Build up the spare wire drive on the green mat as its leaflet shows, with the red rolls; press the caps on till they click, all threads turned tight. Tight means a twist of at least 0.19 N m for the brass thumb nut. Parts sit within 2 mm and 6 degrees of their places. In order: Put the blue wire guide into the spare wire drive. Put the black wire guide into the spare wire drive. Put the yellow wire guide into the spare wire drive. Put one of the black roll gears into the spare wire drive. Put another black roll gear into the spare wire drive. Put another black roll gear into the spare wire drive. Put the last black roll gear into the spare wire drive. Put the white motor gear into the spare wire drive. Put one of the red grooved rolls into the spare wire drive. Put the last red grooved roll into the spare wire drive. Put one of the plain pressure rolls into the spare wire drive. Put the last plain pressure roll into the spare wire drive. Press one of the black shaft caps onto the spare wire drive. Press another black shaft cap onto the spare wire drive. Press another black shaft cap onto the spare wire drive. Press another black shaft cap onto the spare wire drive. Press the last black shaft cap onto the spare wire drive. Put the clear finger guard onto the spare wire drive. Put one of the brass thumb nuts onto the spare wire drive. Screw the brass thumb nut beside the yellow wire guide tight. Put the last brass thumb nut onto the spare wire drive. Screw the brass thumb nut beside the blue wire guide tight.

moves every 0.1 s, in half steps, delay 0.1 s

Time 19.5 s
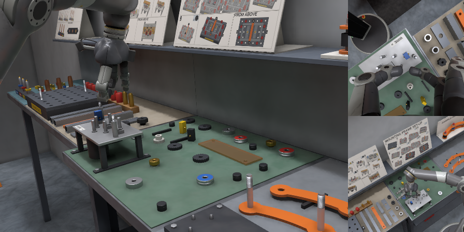C516 R447561521474596503513501599013t500480658i530616665m500517660r470625657e432492426

R522508496503536507500i500506495e510500480
R524510498503534507500e511500478
R527512497503534507500
R528514498504536505500i500505496
R530514500505536506500i500505496
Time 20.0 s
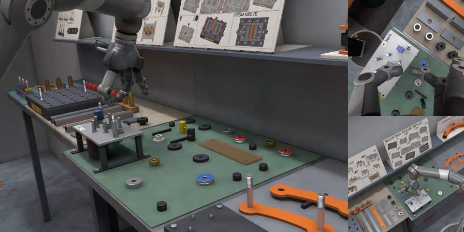C516 R454564520471595513545501589013t500481658i530618663m500517660r470625657e434491421

R531512498505534506500i500505496
R535514496505534506500i500504496
R540516497506536505500
R542518496506536505500
R543518499508534506500
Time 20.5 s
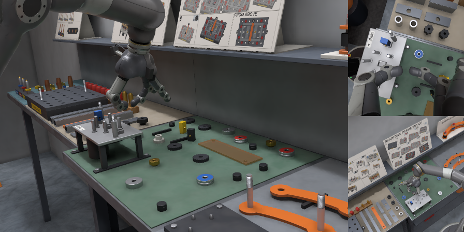C516 R464568520472592528573501569013t500481658i530624658m500517660r470625657e434491416

R547520497509534504500
R550520496509536504500
R550520496509536504500e506502477
R550520496508536503500e508502479
R552518493509536501500e503500482
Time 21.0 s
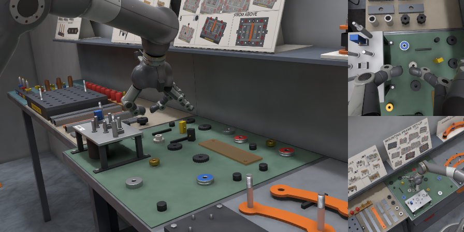C516 R477573519480588543591501541013t500481658i530624657m500517660r470625657e436491411

R548516495509534501500e496496485
R545516496509534501500
R545516496509536501500
R544512495508536499500
R539512494508536499500
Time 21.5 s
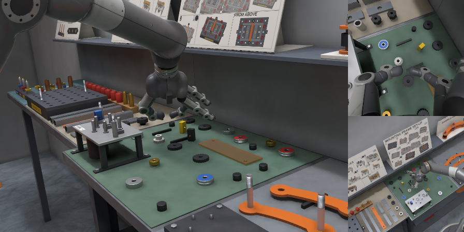C516 R491578518494584554600501508013t500481658i530624657m500517660r470625657e436490408

R538510495508536499500
R538510495507536497500
R535510496505534496500
R531510495505532496500
R525510496504526498500
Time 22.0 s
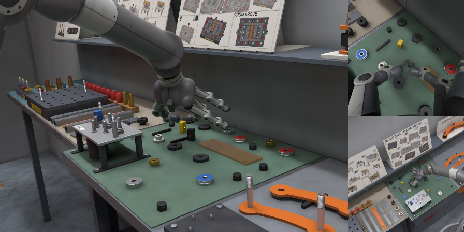C516 R502581517514580558597501475013t500481658i530624657m500517660r470625657e432488408

R517508497504520498500
R510506500501514498500
R506504499501508498500
hold
hold
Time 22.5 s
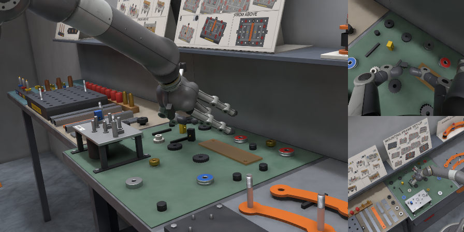C516 R506583516523579557592501462013t500481658i530624657m500517660r470625657e429486411

hold
hold
hold
R497500500t500496500m500504500
R496504502498502499500t500494500m500506500
R499508509497508500500
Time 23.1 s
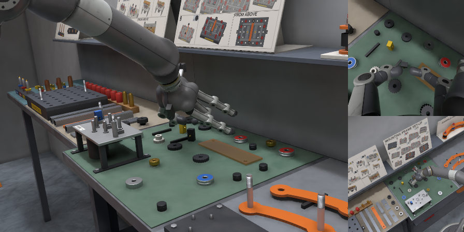C516 R505583516523579557592500461017t500479658i530624657m500519660r470625657e429486411

R501514513499512502500
R503520517500510500500
R505522516501508498500
R507518515t500499500
R503512510500502500500
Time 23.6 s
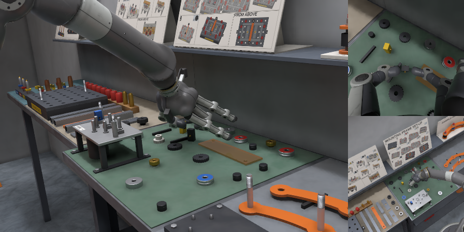C516 R506588520528579555589500454025t500475658i530624657m500523661r470625657e429487416

hold
hold
hold
Rt500505500m500494500
hold
Rt500505500
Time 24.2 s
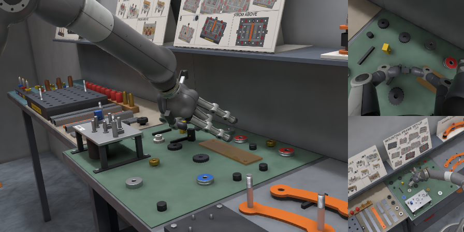C516 R507589521528579554589501454021t500476658i530624657m500521661r470625657e429488418

Rt500504500m500494500
Rm500494500
Rt500503500m500494500
Rt500500499m500497498
Rt500502498i500495504m500495496r500497502
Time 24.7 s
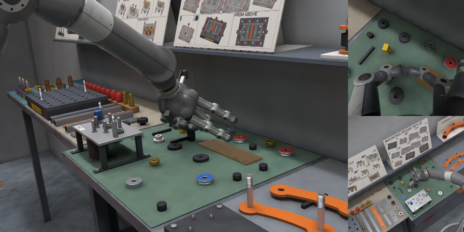C516 R507588521528579554589500454012t500480659i530624657m500515662r470625657e429488418

Rt500505497i500493506m500492495r500495504
R502498501t500506497i500493506m500492496r500494505
R502496501i500492506m500491496r500492506
R500494500i500492506m500493497r500492506
R497488500i500492505r500492506
